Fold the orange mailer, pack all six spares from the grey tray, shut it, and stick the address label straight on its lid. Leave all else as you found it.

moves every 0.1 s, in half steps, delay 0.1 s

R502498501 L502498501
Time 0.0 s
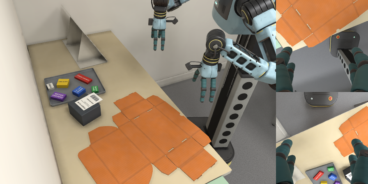C541 R529646524500600500505500400112t519434631i519566631m481566631r481434631e552618591 L571653438500600500495500600112t519566631i519434631m481434631r481566631e640626425

B501501504
B505503514
B510506527
B515508541
R498502499 L498502499 B519511554
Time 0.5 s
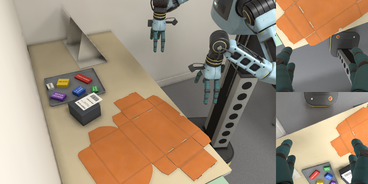C541 R527646517500600500510500400112t519434631i519566631m481566631r481434631e548617587 L573653433500600500490500600112t519566631i519434631m481434631r481566631e642626424

B522514565
B525516572
B526517577
B527518580
B527518579
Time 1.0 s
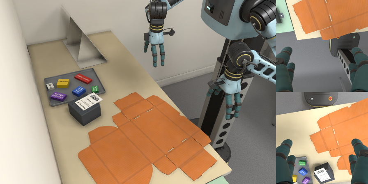C541 R522646479500600500536500407112t519434631i519566631m481566631r481434631e523617551 L589653411500600500464500593112t519566631i519434631m481434631r481566631e659626421

B526517576
B524515570
B521513561
B518511550
B513508538
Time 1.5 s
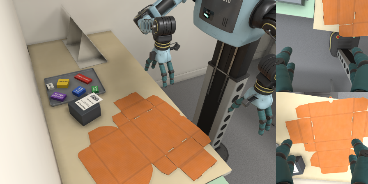C541 R526646447500600501557501418112t519434631i519566631m481566631r481434631e511618517 L607653396500600501443500582112t519566631i519434631m481434631r481566631e674626422

B508505524
hold
hold
hold
hold
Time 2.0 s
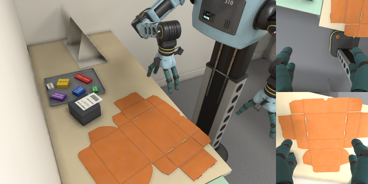C541 R528646442500600500560500420112t519434631i519566631m481566631r481434631e509618510 L611653394500600500440500580112t519566631i519434631m481434631r481566631e676626423

hold
hold
hold
hold
hold
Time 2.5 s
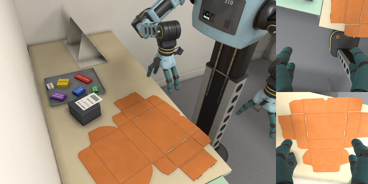C541 R528646441500600500560500420112t519434631i519566631m481566631r481434631e509617510 L611653394500600500440500580112t519566631i519434631m481434631r481566631e676626423

R501504504 L501504504
R501518502e499518498 L501518502e499518498
R501536502e499536498 L501536502e499538498
R501556502e500554500 L501554502e499554498
R501568502e501562502 L501566502e501560502
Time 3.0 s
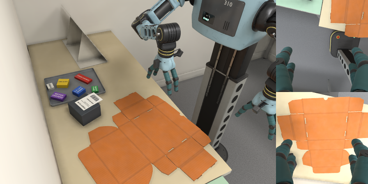C541 R528651441500600500560500420112t519434631i519566631m481566631r481434631e509622510 L611658394500600500440500580112t519566631i519434631m481434631r481566631e676630423

R501570504e501564502 L501570502e501560504
R499564504e501562502 L501566504e501560502
R499558504e500560500 L501558504e500560500
R501546504e499556496 L501546504e497560495
R501530502e499540496 L501530504e496544493
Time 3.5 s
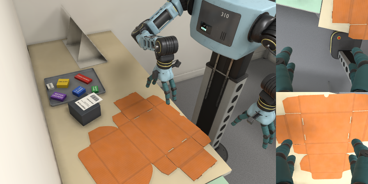C541 R528663441500600500560500420112t519434631i519566631m481566631r481434631e509634511 L611670394500600500440500580112t519566631i519434631m481434631r481566631e676642423

R501514502
hold
hold
hold
hold
L496500501500504500500
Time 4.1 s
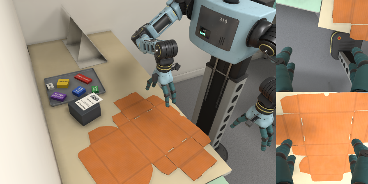C541 R528665441500600500560500420112t519434631i519566631m481566631r481434631e509636510 L611672394500600500440500580112t519566631i519434631m481434631r481566631e676645423

L486502502503514503500e490506492
L468506502506530507500e477512483
L447510503507550513500e465520476
L424512503508572516500e450524466
L404512504510592522500e437526456
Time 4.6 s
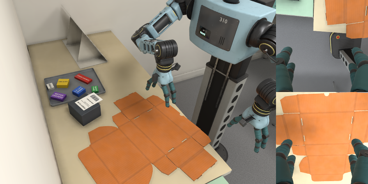C541 R528665441500600500560500420112t519434631i519566631m481566631r481434631e509636510 L606673394497600504454495589112t519566631i519434631m481434631r481566631e674647421

L386510507508612525500e422524446
L372508509506630530500e410520439
L362502509502646531500e399510431
L357496508496656532500e392498427
L359490506490664532500e387484424
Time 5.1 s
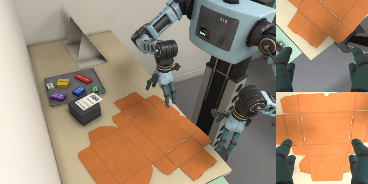C541 R528665441500600500560500420112t519434631i519566631m481566631r481434631e509636510 L581675395489598516542490590112t519566631i519434631m481434631r481566631e654651407

L366486502485668531500e389470423
L377482495480668528500e392454425
L389478486477662523500e399440429
L404474473475654517500e409430435
L420472461474642513500e419422443
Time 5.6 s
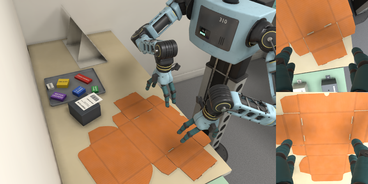C541 R528665441500600500560500420112t519434631i519566631m481566631r481434631e509636510 L557672393492598517600508504112t519566631i519434631m481434631r481566631e634642393

L436472453475628507500e431420450
L449470445476614504500e443420457
L463470444477598500500e456428466
L474472447479580499500e466436474
L482474455483560498500e477448481
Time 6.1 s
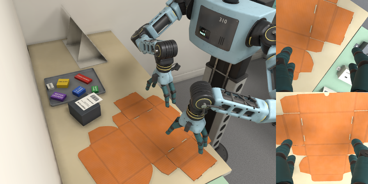C541 R528665441500600500560500420112t519434631i519566631m481566631r481434631e509636510 L547668383499600505575504434112t519566631i519434631m481434631r481566631e623628385

L490480468487542499500e484464488
L495486481e490478492
hold
hold
hold
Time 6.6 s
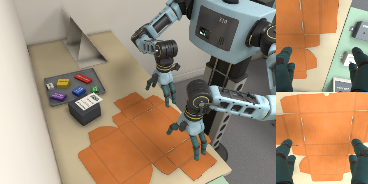C541 R528665441500600500560500420112t519434631i519566631m481566631r481434631e509636510 L546665378500600500561500421112t519566631i519434631m481434631r481566631e621623383

hold
hold
hold
L501498504
L502498506
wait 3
R496508532t500505500i500495500m500495500r500505500e481496530 L498508501t500495500i500505500m500505500r500495500
R490518565e459490564 L496520499
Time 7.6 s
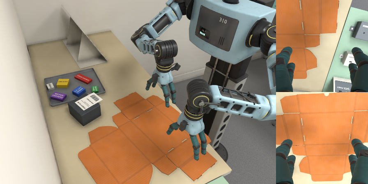C541 R528665441500600500560500420112t519434631i519566631m481566631r481434631e509636510 L546665379500600500561500421112t519566631i519434631m481434631r481566631e621623383

R484530603t500505500e438478605 L493532498t500495500i500505500m500505500r500495500
R478538630t500504500i500496500m500496500r500504500e430464630 L491538498t500495500i500505500m500505500r500495500
R478544646t500504500i500496500m500496500r500504500e439462648 L489542497t500495500i500505500m500505500r500495500
R475546651t500504500i500496500m500496500r500504500e458470658 L491546496t500496500i500504500m500504500r500496500
R472546646501498498500t500504500i500496500m500496500r500504500 L490544494t500496500i500504500m500504500r500496500
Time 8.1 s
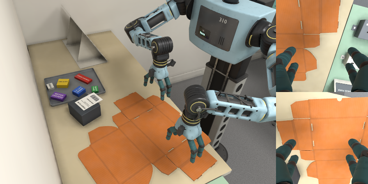C541 R524671461499600499560500420099t519443631i519558631m481558631r481442631e498631534 L544672378500600500561500421098t519557631i519443631m481443631r481557631e620626384

R464546631t500504500i500496500m500496500r500504500 L492542494t500496500i500504500m500504500r500496500
R452542610t500504500i500496500m500496500r500504500 L493538496t500496500i500504500m500504500r500496500
R445540589t500504500i500496500m500496500r500504500 L495534495t500496500i500504500m500504500r500496500
R444534570t500504500i500496500m500496500r500504500 L495530497t500496500i500504500m500504500r500496500
R451526556t500504500i500496500m500496500r500504500 L495526497t500496500i500504500m500504500r500496500
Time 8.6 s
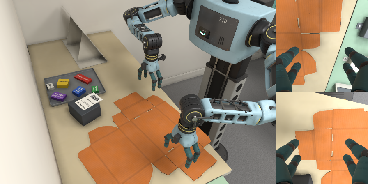C541 R516680483500600499561499421087t519449631i519552631m481552631r481448631e498627559 L542679376500600500561500421087t519551631i519448631m481448631r481552631e618628386

R467516540t500504500i500496500m500496500r500504500 L498518499t500496500i500504500m500504500r500496500
R483508523t500504500i500496500m500496500r500504500 Lt500495500i500504500m500504500r500496500
Rt500504500i500496500m500496500r500504500 Lt500496500i500504500m500504500r500496500
Rt500504500i500496500m500496500r500504500 Lt500495500i500504500m500504500r500496500
Rt500504500i500496500m500496500r500504500 Lt500495500i500504500m500504500r500496500
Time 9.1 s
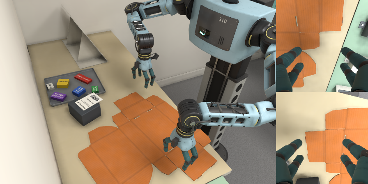C541 R511683489500600500561499421077t519454631i519547631m481547631r481453631e499625565 L542682376500600500561500421076t519545631i519453631m481453631r481547631e618629386

Rt500504500i500496500m500496500r500504500 Lt500495500i500504500m500504500r500496500
Rt500504500i500496500m500496500r500504500 Lt500495500i500505500m500505500r500495500
Rt500504500i500496500m500496500r500504500 Lt500495500
Rt500505500i500496500m500496500r500504500 Lt500495500i500505500m500505500r500495500
Rt500505500i500496500m500496500r500504500 L502498499t500495500i500505500m500505500r500495500
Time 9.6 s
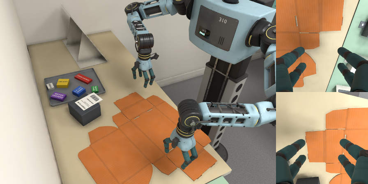C541 R511683489500600500561500421064t519461631i519542631m481542631r481458631e499625565 L542682376500600500561500421061t519536631i519459631m481459631r481541631e618629386

Rt500505500i500496500m500496500r500504500 Lt500495500i500505500m500505500r500495500
Rt500505500i500496500m500496500r500504500 Lt500495500i500505500m500505500r500495500
Rt500505500i500495500m500495500r500505500 Lt500495500i500505500m500505500r500495500
Rt500505500i500495500m500495500r500505500 Lt500495500i500505500m500505500r500495500
Rt500505500i500495500m500495500r500505500 Lt500495500i500505500m500505500r500495500
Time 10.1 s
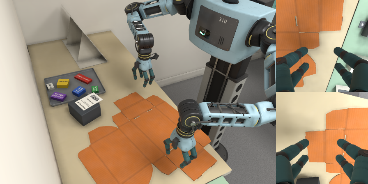C541 R511683489500600500561500421051t519469631i519536631m481536631r481464631e499625565 L542682376500600500561500421047t519529631i519466631m481466631r481534631e618629386

Rt500506500i500495500m500495500r500505500 Lt500494500i500505500m500505500r500495500
Rt500506500i500495500m500495500r500505500 Lt500494500i500505500m500505500r500495500
Rt500506500i500494500m500494500r500506500 Lt500494500i500506500m500506500r500494500
Rt500506500i500494500m500494500r500506500 Lt500494500i500506500m500506500r500494500
Rt500506500i500494500m500494500r500506500 Lt500494500i500506500m500506500r500494500
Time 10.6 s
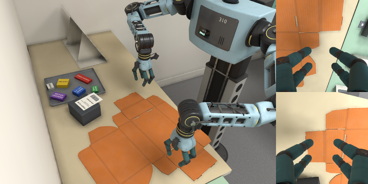C541 R511683489500600500561500421035t519478631i519529632m481529632r481472632e499625565 L542682376500600500561500421031t519520631i519473631m481473631r481527631e618629386

Rt500506500i500494500m500494500r500506500 Lt500494500i500506500m500506500r500494500
Rt500506500i500494500m500494500r500506500 Lt500494500i500506500m500506500r500494500
Rt500506500i500494500m500494500r500506500 Lt500494500i500506500m500506500r500494500
Rt500506500i500494500m500494500r500506500 Lt500494500i500506500m500506500r500494500
Rt500506500i500494500m500494500r500506500 Lt500494500i500506500m500506500r500494500
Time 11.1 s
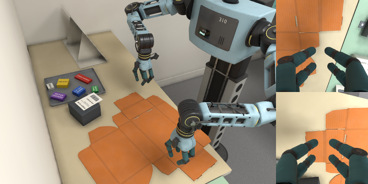C541 R511683489500600500561500421017t519487631i519520632m481520632r481480632e499625565 L542682376500600500561500421013t519511631i519482631m481482631r481518631e618629386

Rt500506500i500494500m500494500r500506500 Lt500494500i500506500m500506500r500494500
Rt500506500i500494500m500494500r500506500 Li500506500m500506500r500494500
Ri500494500m500494500r500506500 Li500506500m500506500r500494500
R505502503i500494500m500494500r500506500 L502502501i500506500m500506500r500494500
R513522511i500494500m500494500r500506500 L504524501i500506500m500506500r500494500
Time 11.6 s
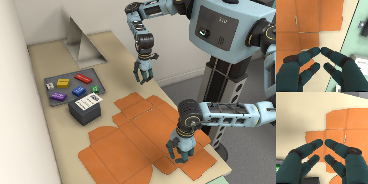C541 R511683489500600500561500421000t519495631i519511632m481511632r481489632e499625565 L542682376500600500561500421000t519504632i519490632m481491631r481509631e618629386

R524546523i500494500m500494500r500506500 L508550500t500497498i500505498m500504498r500496498
R536574534t500504498i500494498m500495498r500505498 L510580499i500505497m500504498r500496498
R544592540500498500500t500504498i500494497m500496498r500504498 L512598499
R544602540t500503498i500495497 L513606501t500496498i500506497m500505498r500495498
R538602534t500504498i500494497m500495498r500505498 L511604501500498500500
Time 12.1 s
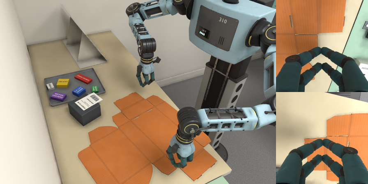C541 R516694494500600500561500421000t519496631i519508632m481507631r481493631e502629569 L543694375500600500561500421000t519504631i519492631m481493631r481507631e618633388

R527594524 L509592502
R516582514 L504578501
R508564506t500503499 L502558501t500497499
R503546503i500495498 L502542501
R502526501m500496498r500504498 Li500505498m500504498r500496498
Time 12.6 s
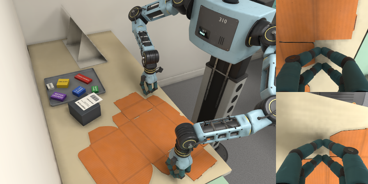C541 R520711498500600500562500421000t519495631i519508631m481506631r481494631e505634569 L544710375500600501562500422000t519504631i519492631m481494631r481506631e616638391

R502512501 Lt500497499
Rt500506497i500491496m500492496r500508496
Rt500512494i500482491m500483491r500517491 L502504499t500492496i500514494m500513494r500487494
Rt500517490i500474485m500476485r500524485 Lt500486492i500522488m500521488r500479488
Lt500484491i500525485m500524486r500476486
Rt500516491m500477486 L502502499t500484491i500525485m500523486
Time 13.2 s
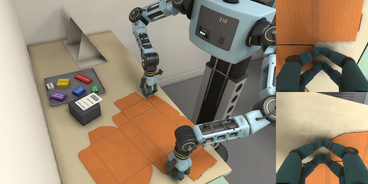C541 R520712497501600500562499421000t519497630i519507631m481505630r481495630e505634569 L544712376500600501562501422000t519503630i519493631m481495630r481505630e616638392

R501504496r500523486 L502502506r500477486
R502502491 L501500512
R502502493 L503500520500502500500
R504502499i500476486 L503500526
R506502515500502500500 L502500532500504500500
R510502530500504500500 L501500537t500488493i500521488m500519488r500481488
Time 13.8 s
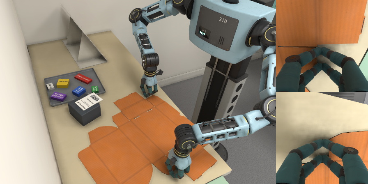C541 R520712497500600500562500421000t518497630i519506630m481505630r481495630e505634568 L544712378500600500561500421000t519503630i519493630m481495630r481505630e617639392

R513502542 L503500543t500494497i500511495m500509495r500491495
R515502548 L502500547500502500500t500500499i500503499m500501499r500499499
R513502542500502500500 L502500541500502500500t500496498i500507497m500506497r500494497
R509502533 L500500533t500489494i500516491m500516491r500484491
R506502521500502500500 L501500520t500483491i500524486m500523486r500477486
